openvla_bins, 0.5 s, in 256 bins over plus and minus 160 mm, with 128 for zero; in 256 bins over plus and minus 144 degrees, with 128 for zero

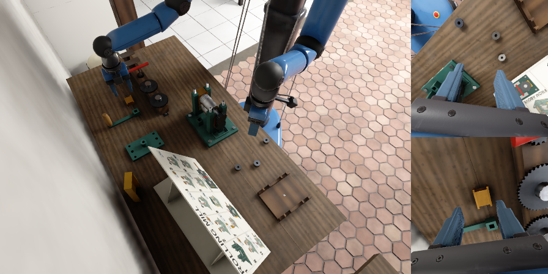R -357 -202 1069, 2 53 85, 91 -36 21, 55. L 166 -40 834, 1 53 85, -32 80 -50, 53. Base. Camera 880, -1 -53 -85

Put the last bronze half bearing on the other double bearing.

133 145 156 128 127 126 150 128 128 128 128 128 128 143 128 128 128
